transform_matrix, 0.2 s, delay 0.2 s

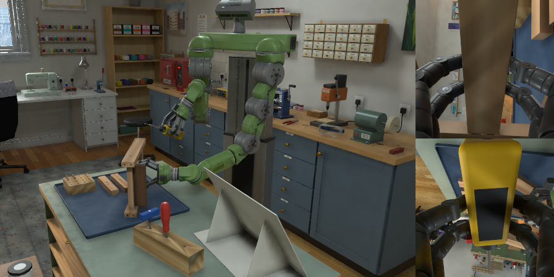R 334 -203 262, 46 -34 -82, 35 92 -18, 34, tips 18 -21 143, 18 29 146, -18 29 146, -18 -21 143. L 587 -165 126, 60 -80 2, 1 -2 -100, 42, tips 17 30 143, 18 -28 144, -18 -29 145, -18 30 145. Base. Camera 1688 1002 747, -78 -56 -28, -58 81 2
right matrix: -0.816 0.353 0.458 0.334 0.207 0.918 -0.339 -0.203 -0.540 -0.182 -0.822 0.262; gripper: 0.034; thumb: 0.018 -0.021 0.143; index: 0.018 0.029 0.146; middle: -0.018 0.029 0.146; ring: -0.018 -0.021 0.143
left matrix: -0.800 0.012 0.599 0.587 -0.599 -0.018 -0.800 -0.165 0.002 -1.000 0.022 0.126; gripper: 0.042; thumb: 0.017 0.030 0.143; index: 0.018 -0.028 0.144; middle: -0.018 -0.029 0.145; ring: -0.018 0.030 0.145
base: 0.000 0.000 0.000

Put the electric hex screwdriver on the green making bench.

right matrix: -0.480 0.820 0.311 0.325 0.784 0.561 -0.268 -0.212 -0.394 0.115 -0.912 0.158; gripper: 0.020; thumb: 0.018 0.021 0.115; index: 0.018 -0.033 0.098; middle: -0.018 -0.034 0.097; ring: -0.018 0.034 0.099
left matrix: -0.799 0.018 0.601 0.585 -0.601 -0.015 -0.799 -0.165 -0.005 -1.000 0.022 0.124; gripper: 0.028; thumb: 0.018 -0.017 0.117; index: 0.021 0.031 0.100; middle: -0.015 0.032 0.099; ring: -0.015 -0.032 0.102
